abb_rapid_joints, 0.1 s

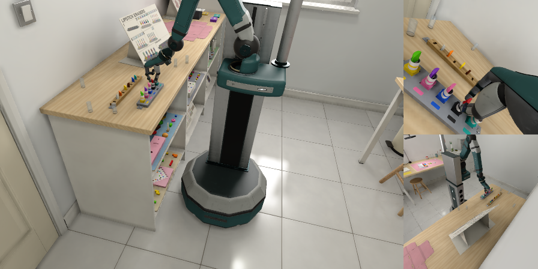R joints 89 25 136 -20 -1, 79 -444 865, -1 -3 -100, 2 -100 3, 2, tips 15 34 125, 16 58 126, 7 44 68. Torso joints 619. Base. Camera 1268 57 1526, -77 -14 -62, -23 97 6
MoveAbsJ [89.5,25.0,136.5,-20.0,-0.6], vmax, fine, tool0;
g_MoveTo 1.7;
Set_thumb [15.4,34.4,124.6];
Set_index [16.0,58.3,126.0];
Set_middle [6.5,43.9,67.8];
Set_torso [618.8];
Set_base [0.0,0.0,0.0];

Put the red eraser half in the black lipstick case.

MoveAbsJ [89.5,25.1,136.4,-20.0,-0.6], vmax, fine, tool0;
Set_thumb [15.4,33.4,124.6];
Set_index [16.0,59.3,126.0];
Set_middle [6.5,43.8,67.6];
Set_base [-0.2,0.0,0.0];
